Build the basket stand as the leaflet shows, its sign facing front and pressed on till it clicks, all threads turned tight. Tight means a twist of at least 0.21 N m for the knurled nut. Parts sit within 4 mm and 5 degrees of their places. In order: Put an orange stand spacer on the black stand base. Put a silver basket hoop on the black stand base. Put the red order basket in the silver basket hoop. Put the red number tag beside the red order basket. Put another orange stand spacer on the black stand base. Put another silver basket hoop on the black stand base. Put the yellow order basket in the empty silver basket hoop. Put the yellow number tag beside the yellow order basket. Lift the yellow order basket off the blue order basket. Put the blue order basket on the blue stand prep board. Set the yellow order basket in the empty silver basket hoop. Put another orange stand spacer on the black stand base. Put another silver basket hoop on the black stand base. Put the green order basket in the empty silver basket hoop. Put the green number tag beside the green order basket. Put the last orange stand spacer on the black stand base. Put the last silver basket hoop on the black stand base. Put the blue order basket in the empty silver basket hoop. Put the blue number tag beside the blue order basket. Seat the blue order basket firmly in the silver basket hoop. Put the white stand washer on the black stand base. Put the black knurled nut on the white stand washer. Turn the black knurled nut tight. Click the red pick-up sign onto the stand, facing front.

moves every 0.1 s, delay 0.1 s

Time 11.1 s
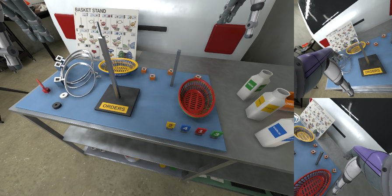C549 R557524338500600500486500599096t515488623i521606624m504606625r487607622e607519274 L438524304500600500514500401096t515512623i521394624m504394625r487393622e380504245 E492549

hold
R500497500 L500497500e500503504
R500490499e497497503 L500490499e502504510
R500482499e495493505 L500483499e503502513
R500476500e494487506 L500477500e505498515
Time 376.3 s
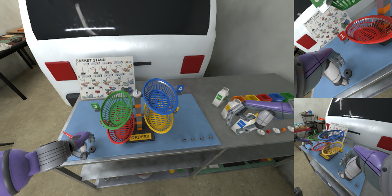C544 R571582299455586478457500590017t515531624i524563625m506563625r490540566e620538216 L425638306501600500509500400047t515484624i523423625m506423625r490460566e376559233 E494544

L500514500
L500510500
L500507500
hold
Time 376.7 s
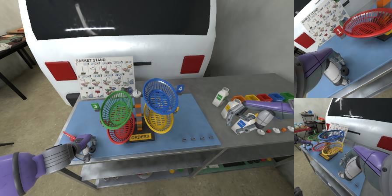C544 R571582299455586478457500590017t515531624i524563625m506563625r490540566e620538216 L425643306501600500509500400047t515484624i523423625m506423625r490460566e377563233 E494544

L500501500
hold
Lt500499500
Lt500497500i500502500m500503500
Lt500495500i500504500m500505500
Li500504500
Lt500495500i500504500m500505500
Lt500495500i500504500m500505500
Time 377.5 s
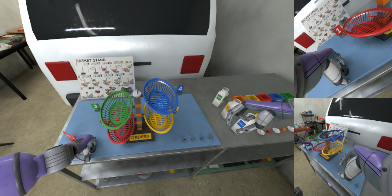C544 R571582299455586478457500590017t515531624i524563625m506563625r490540566e620538217 L425644306501600500509500400042t515483625i523426625m506426625r490460566e378563233 E494544

Lt500495500i500504500m500505500
L499501501500499501500t500494500i500504500m500505500
Lt500493500i500504500m500505500
L500501501500500500500i500504500m500505500
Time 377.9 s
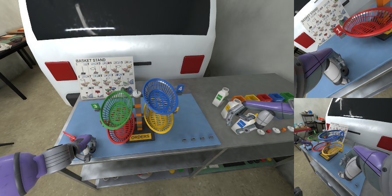C544 R571582299455586478456500590017t515531624i524563625m506563625r490540566e620538217 L425644306500600500510500400036t515482625i523431625m506432625r490460566e378563233 E494544

Lt500492499i500504500m500505500
Lt500491499i500504500m500505500
Li500504500m500505500
Lt500497499i500504500m500500499
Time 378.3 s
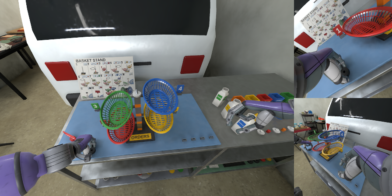C544 R571582299455586478456500590017t515531624i524563625m506563625r490540566e620538217 L425643306500600499510499400028t515479625i523435625m506437626r490460566e378563234 E494544

Lt500493499i500501500m500502499
Lt501486497i499503499m500505498r500500498
Lt502480496i499506498m500509497r500500497
Lt502479495i499507498
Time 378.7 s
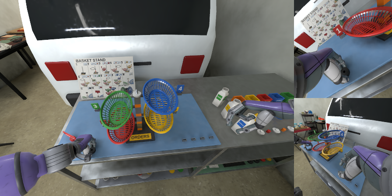C544 R571582299455586478457500590017t515531624i524563625m506563625r490540566e620538217 L425643306500600500510500400026t515478625i524436626m506438625r490460566e378563233 E494544

L499497500i499509497m499510496r500500497
L499491500t501480495r500500497
L500483500
L500479500r500500497
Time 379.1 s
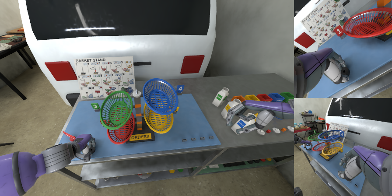C544 R571582299455586478456500590017t515531624i524563625m506563625r490540566e620538216 L425642306500600500510500400024t515477625i524437625m506438625r490460562e377562233 E494544

L500482500
L500487501
L500493500r500499498
L500498500
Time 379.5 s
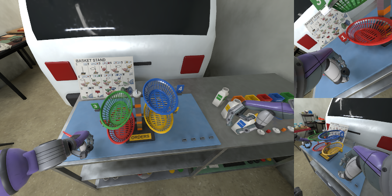C544 R571582299455586478457500590017t515531624i524563625m506563625r490540566e620538216 L425634306500600500510500400024t515477625i524437625m506438625r490460559e376559232 E494544

hold
Lr500499498
L500498500
L502489501500502499500
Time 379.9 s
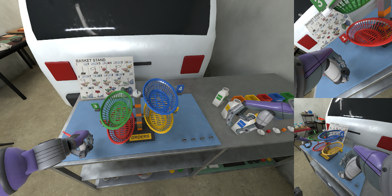C544 R571582299455586478457500590017t515531624i524563625m506563625r490540566e620538216 L425634306500600500510500400024t515477625i524437625m506438625r490458556e375558232 E494544

L504477503500504498500
L506463505500506498500
L508452506500507497500
L509448506500508497500
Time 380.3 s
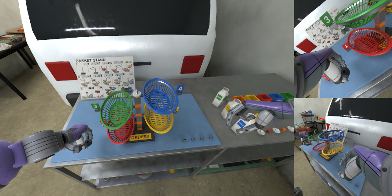C544 R571582299455586478456500590017t515531624i524563625m506563625r490540566e620538216 L427621307503600500503500400024t515477625i524437625m506438625r490458556e374554232 E494544

L510447507501508497500
L511450507501508497500e497481504
L513451508501507497500
L517454511501506499500
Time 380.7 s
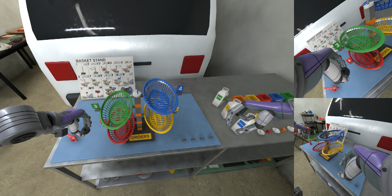C544 R571582299455586478456500590017t515531624i524563625m506563625r490540566e620538217 L431601310507600501492501400024t515477625i524437625m506438625r490458556e372545233 E494544

L522457513502506500500
L525459515504505501500
L528463516504504502500
L533467518505503503500
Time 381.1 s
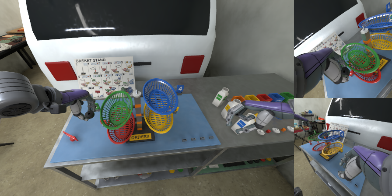C544 R571582299455587478456500590017t515531624i524563625m506563625r490540566e620538217 L441580316507600505483506402024t515477625i524437625m506438625r490458556e374545242 E494544

L537469520506502504500e524501549
L539473520506500505500e530497552
L540476521505497505500
L541481520502494503500
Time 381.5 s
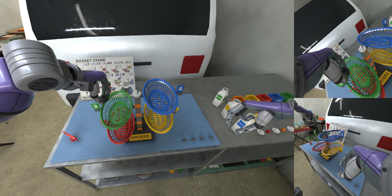C544 R571582299455587478456500590017t515531624i524563625m506563625r490540566e620538217 L457567325500599512481512403024t515477625i524437625m506438625r490458556e384545263 E494544

L541485519500491501500
L542490518498488500500
L542494517497485499500
L534501514497486499500e543493525
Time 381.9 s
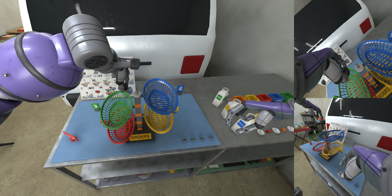C544 R571582299455587478456500590017t515531624i524563625m506563625r490540566e620538217 L476561333497599510496510401024t515477625i524437625m506438625r490458556e404543284 E494544

L525507510497489499500e530492516
L514506505e515494508
hold
hold
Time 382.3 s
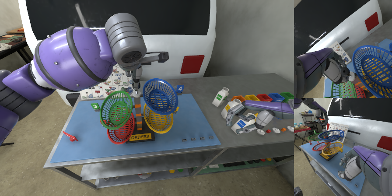C544 R571582299455586478456500590017t515531624i524563625m506563625r490540566e620538216 L485563336497600506510507401024t515477625i524437625m506438625r490458556e418540291 E494544

hold
L499503501497500498500
L499506502495500497500
L499508502495500498500
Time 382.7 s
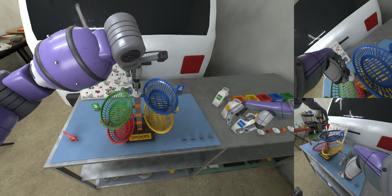C544 R571582299455586478457500590017t515531624i524563625m506563625r490540566e620538217 L485564337499600504510504401024t515477625i524437625m506438625r490458556e418540291 E494544

L499509500
L500511500499500500500
L500512500
L500510500
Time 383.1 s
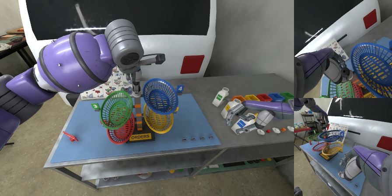C544 R571582299455586478457500590017t515531624i524563625m506563625r490540566e620538217 L485568337500600500510500400024t515477625i524437625m506438625r490458556e418542291 E494544

L500507500500503500500
L500505500500522500500
L500502500500543500500t500480495r500499500
L499500500500552499500
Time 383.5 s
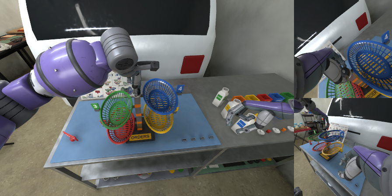C544 R571582299455586478456500590017t515531624i524563625m506563625r490540566e620538217 L485571337499600500487500401024t515477625i524437625m506439625r490458556e415545289 E494544

L499500500500554499500
L498500500500554500500
L498500500500554500500
L498500501500554499500t498482495i498511497
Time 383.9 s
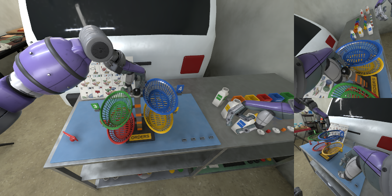C544 R571582299455586478457500590017t515531624i524563625m506563625r490540566e620538217 L485571337499600500419499441024t516475625i524435625m506438626r490457556e406546284 E494544

L497500501499553499500
L497500501500555500500
L497500502500554500500
L497500502500555500500t497484496i498513496e547479521
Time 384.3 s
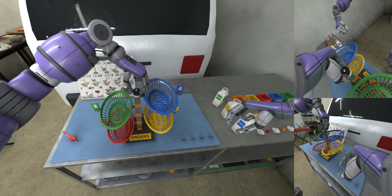C544 R571582299455587478457500590017t515531624i524563625m506563625r490540566e620538217 L485571337500600500402500518024t517474624i524434626m506437626r490457556e415545289 E494544

L498500501500551500500e545469517
L497499502500531501500
hold
hold
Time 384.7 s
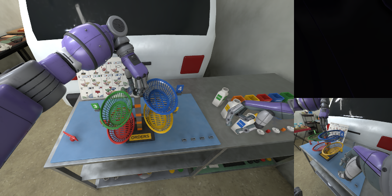C544 R570582299455586478456500590017t515531624i524563625m506563625r490540566e620538217 L485571336501600499428501570024t516474624i524434626m506436626r490457556e432537296 E494544

Lt496485496m500512495
hold
Le497490500
Le495483500
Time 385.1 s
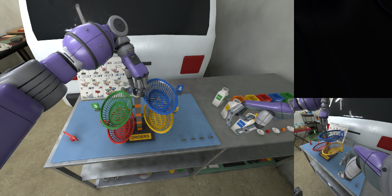C544 R571582299455586478456500590017t515531624i524563625m506563625r490540566e620538217 L485571336500600499428501570024t515474624i524434626m506436626r490457556e433536296 E494544

L497499503501500500500e496481500
Le497482500
Le498481500
Le500481500
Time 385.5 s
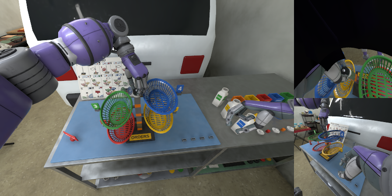C544 R571582299455586478457500590017t515531624i524563625m506563625r490540566e620538217 L485571336501600499428501570024t514474624i524434626m506436626r490457556e431530296 E494544

hold
hold
hold
R499499502t500498500i500501500m500502500 Lt499486496
R495495508499501498500t500496500i500503500m500503500 Lt499493499i499506499m500506498
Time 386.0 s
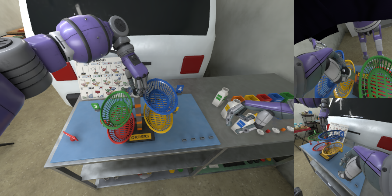C544 R571582299455586478456500590017t515531624i524563625m506563625r490540566e620538217 L485571336501600499428501570024t514474624i524434626m506436626r490457556e431525296 E494544

R490490516498502497500m500503500 L497500503501496501500t500501500i500499500m500501500
R483484527497503495500 L497500503500478501500m500499500e475493493
R478478535496504494500 L497500503500458501500t500502500i500499500m500499500
R476477538495505494500 L497500502500449500500t500503500i500499500m500499500
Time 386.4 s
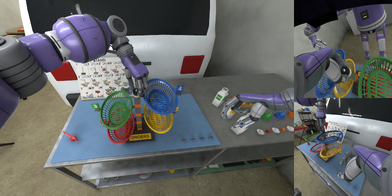C544 R567578306458588477459504591023t515527624i524566625m506566625r490540566e621535225 L485571337500600500420500560027t514475625i524432626m506434627r490457556e426524295 E494544

R478479537496505496500 L498500501501448499500t500504500i499498499m500498499e455483477
R481484538497505498500t500500501 L499500501501448499500t500505500i499495499m500493498r500502504
R485489538497505500500 L500498500500450499500t501503500r500503506e479463479
R489495534498505503500 L501499499500456499500m500495500r500502508
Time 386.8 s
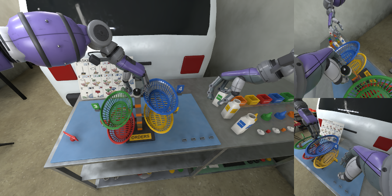C544 R559569320462589474465512593024t515527624i524566625m506566625r490540566e620529247 L484571337499600500400499496033t514478625i524429626m506432626r490457556e408517286 E494544

R493498529499505504500 L501499499501463499500i501500500m500499500e506455487
R495501528499504505500 L501499499501466499500i500501500m500501500r500500504
R497503528499504506500 L500498499500467499500
R498506527499504507500 L500499500499468500500r500500502e518475496
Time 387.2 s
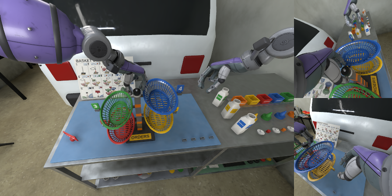C544 R554567335456586473471515595024t515527625i524566625m506566625r490540566e615526259 L485571337500600500422500437040t515480625i524426625m506425625r490459564e410498280 E494544

R499507527500504508500 L500500500500468500500t500499500e507498503
R499509528500505510500 L500500500500463500500
R499513528500506513500 L500500501500455500500
R499515521501507515500 L502500501500449500500
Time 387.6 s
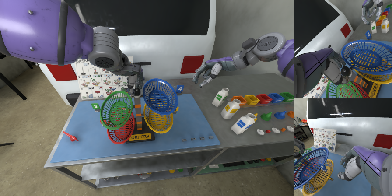C544 R552570349443579475476513596024t515527625i524566625m506566625r490540566e612528267 L484571337500600499468499405039t515480625i523426625m506426625r490460566e416492280 E494544

R499515508502507516500 L502500500501447500500e540503516
R498514492503507516500e509511484 L501500500500447501500e535517520
R496513476503507516500 L500500499499447501500
R495510471503506514500 L500499499500447500500
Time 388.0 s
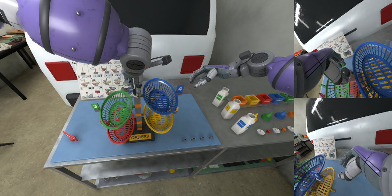C544 R551576353425563483483506598024t515527625i524566625m506566625r490540566e612533267 L484571337500600500544500410039t514480625i523426625m506426625r490460566e431493286 E494544

R497509474502505511500 L501501499500446500500
R498505484501503507500 L501500500499448500500e536524513
L501501500499448500500e525539515
R499500499 L500501500499448500500e522545514
